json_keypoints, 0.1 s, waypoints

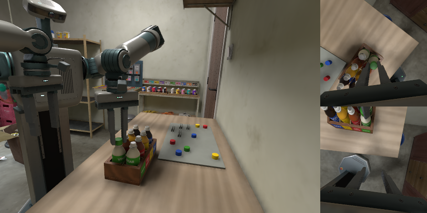R 410 -156 979, 0 0 -100, 40 -92 0, 60. L 582 -5 937, 0 0 -100, -37 -93 0, 27. Base. Camera 978 -325 1180, -56 79 -24, 81 59 4
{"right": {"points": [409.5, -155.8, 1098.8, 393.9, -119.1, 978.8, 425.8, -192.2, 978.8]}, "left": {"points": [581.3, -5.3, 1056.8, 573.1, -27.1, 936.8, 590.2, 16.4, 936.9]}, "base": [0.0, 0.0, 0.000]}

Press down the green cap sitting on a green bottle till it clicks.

{"right": {"points": [409.9, -155.1, 1098.7, 393.9, -117.9, 978.8, 425.9, -191.8, 978.6]}, "left": {"points": [582.2, -5.2, 1066.6, 577.9, -14.9, 946.7, 585.2, 3.7, 946.6]}, "base": [-0.7, -0.2, 0.000]}
